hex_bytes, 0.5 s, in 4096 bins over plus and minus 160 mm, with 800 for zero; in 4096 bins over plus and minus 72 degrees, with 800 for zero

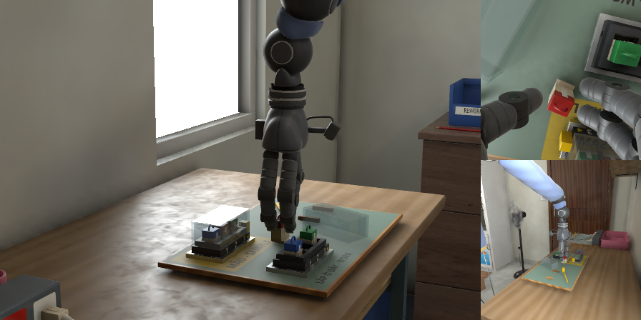R 73 344 1165, 0 100 0, -29 0 -96, 36, tips 0 -30 176, 15 28 178, -15 29 178. Camera 406, 0 21 98, 100 0 0

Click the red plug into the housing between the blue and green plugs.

7CE8097027F880049FBDC800800800800800800800800800
